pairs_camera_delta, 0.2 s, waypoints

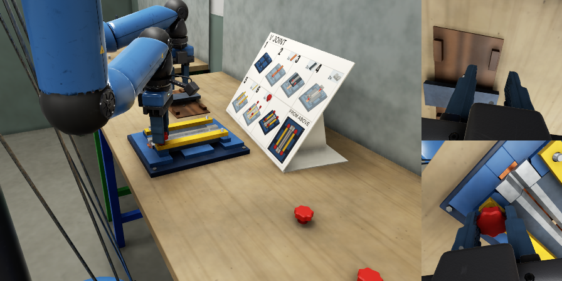R -126 -14 855, -1 89 45, 14 -45 88, 33. L -106 -184 1112, -1 89 45, -90 20 -40, 37. Base. Camera 1303, 1 -89 -45

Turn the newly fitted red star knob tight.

R: position x=+0 y=+0 z=+1 rotation rx=-0.4 ry=+48.2 rz=+24.6 grip=-33 | L: position x=+0 y=+0 z=+0 | base forward=+0 left=+0 turn_left=+0.0
